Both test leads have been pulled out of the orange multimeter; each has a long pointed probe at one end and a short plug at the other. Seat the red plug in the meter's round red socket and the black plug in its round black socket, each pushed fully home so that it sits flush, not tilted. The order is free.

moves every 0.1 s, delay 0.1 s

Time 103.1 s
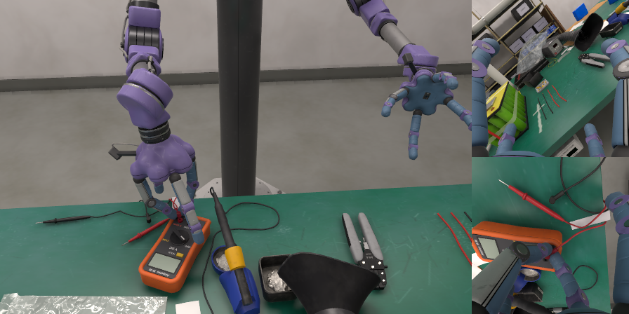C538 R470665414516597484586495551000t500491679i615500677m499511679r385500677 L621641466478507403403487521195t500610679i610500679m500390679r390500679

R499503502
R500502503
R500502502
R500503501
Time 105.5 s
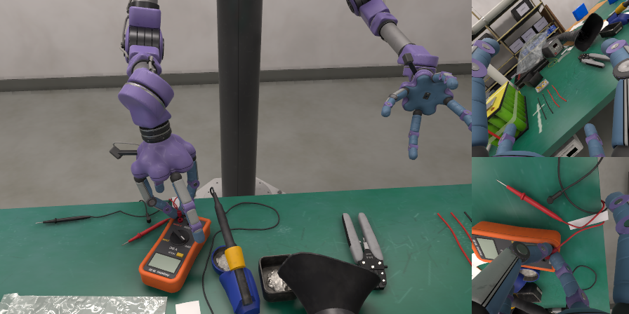C538 R470665414515597484586495551000t500491679i615500677m499511679r385500677 L621641466478507403403487521195t500610679i610500679m500390679r390500679

hold
R500504501
R501504501
R503502501
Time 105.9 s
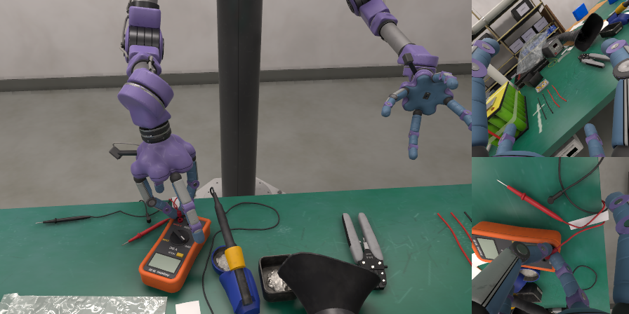C538 R470665415515597484586495551000t500491679i615500677m499511679r385500677 L621641466478507403403487521195t500610679i610500679m500390679r390500679

R501502501
hold
hold
R500503500
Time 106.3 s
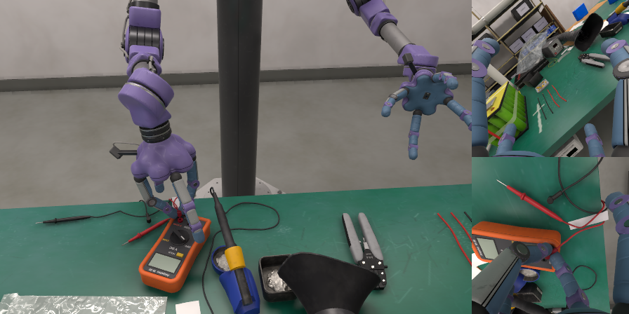C538 R470665415515597484586495551000t500491679i615500677m499511679r385500677 L621641466478507403403487521195t500610679i610500679m500390679r390500679

R500504500
R501503501
R502502501
R502502500
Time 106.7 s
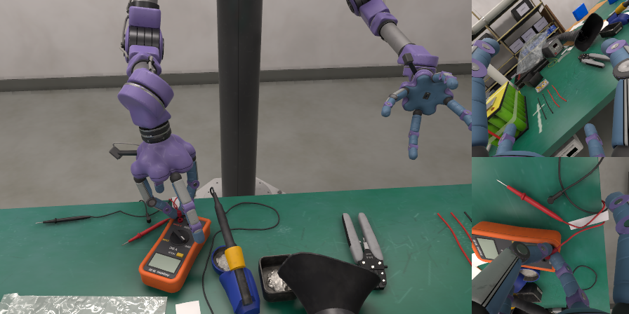C538 R470665415515597484586495551000t500491679i615500677m499511679r385500677 L621641466478507403403487521195t500610679i610500679m500390679r390500679

R501503500
R500503500
R500504500
hold
